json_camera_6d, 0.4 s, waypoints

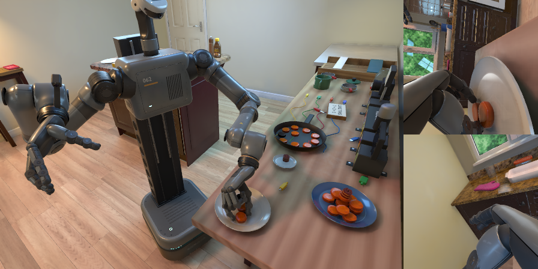R -280 60 466, 82 56 -11, -48 57 -66, 96, tips 17 -13 122, 29 106 123, 6 107 125, -18 107 121. L 116 234 643, 24 96 -17, 91 -16 37, 19, tips 17 -22 123, 26 -71 125, 6 -44 68, -13 -41 61. Camera 576, -7 -84 -54
{"right": {"position": [-0.280, 0.060, 0.466], "rotation": [0.307, -0.597, -0.741, -0.485, 0.572, -0.662], "gripper": 0.096, "thumb": [0.017, -0.013, 0.122], "index": [0.029, 0.106, 0.123], "middle": [0.006, 0.107, 0.125], "ring": [-0.018, 0.107, 0.121]}, "left": {"position": [0.116, 0.234, 0.643], "rotation": [-0.328, 0.243, 0.913, 0.913, -0.165, 0.373], "gripper": 0.019, "thumb": [0.017, -0.022, 0.123], "index": [0.026, -0.071, 0.125], "middle": [0.006, -0.044, 0.068], "ring": [-0.013, -0.041, 0.061]}}

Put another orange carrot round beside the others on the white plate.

{"right": {"position": [-0.280, 0.060, 0.466], "rotation": [0.307, -0.598, -0.741, -0.485, 0.571, -0.662], "gripper": 0.096, "thumb": [0.017, -0.013, 0.122], "index": [0.029, 0.106, 0.124], "middle": [0.006, 0.107, 0.125], "ring": [-0.018, 0.107, 0.121]}, "left": {"position": [0.127, 0.186, 0.635], "rotation": [-0.399, 0.242, 0.884, 0.866, -0.218, 0.451], "gripper": 0.023, "thumb": [0.017, -0.020, 0.123], "index": [0.026, -0.073, 0.125], "middle": [0.006, -0.044, 0.073], "ring": [-0.013, -0.040, 0.065]}}
